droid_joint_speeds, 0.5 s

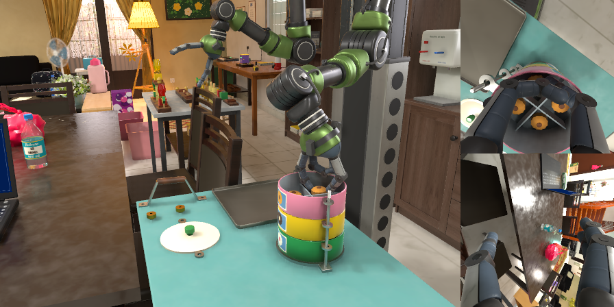R joints 12 -13 135 0 -109 0, 475 -305 1146, 79 -17 -59, 58 -12 80, 126, tips 0 -75 146, 12 74 147, -12 74 147. L joints 15 18 69 -37 -97 -98, 493 393 936, -21 -11 -97, -23 97 -6, 4, tips 0 20 145, 12 22 98, -12 -24 148. Torso joints 816. Base. Camera 1094 987 1288, -49 -81 -31, -85 53 -3

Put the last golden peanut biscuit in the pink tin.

[0.00, 0.00, 0.00, 0.00, 0.00, 0.00, 0.00, 0.000, 0.000, 0.000, 0.000, 0.000, 0.000, 0.000, 0.000, 0.000, 0.00, 0.00, 0.00, 0.00, 0.00, 0.00, 0.95, 0.000, 0.008, 0.005, 0.000, 0.000, 0.000, 0.000, -0.023, 0.003, 0.000, 0.000, 0.000, 0.000]
